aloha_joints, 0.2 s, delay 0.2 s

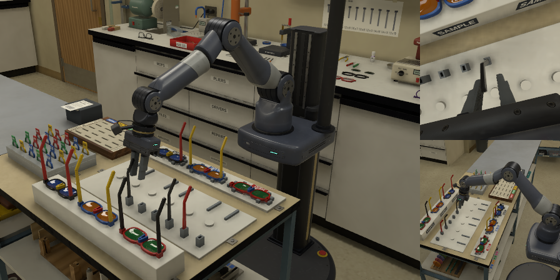R joints 5 56 54 1 56 -5, 701 -49 90, 23 -1 -97, -1 -100 0, 26. Torso joints 540. Base. Camera 1452 892 730, -69 -60 -41, -66 75 1
[0.082, 0.981, 0.950, 0.017, 0.975, -0.079, 0.24, 0.540, 0.000, 0.000, 0.000]

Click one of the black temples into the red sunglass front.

[0.082, 1.083, 0.774, 0.023, 1.051, -0.071, 0.24, 0.540, 0.000, 0.000, 0.000]
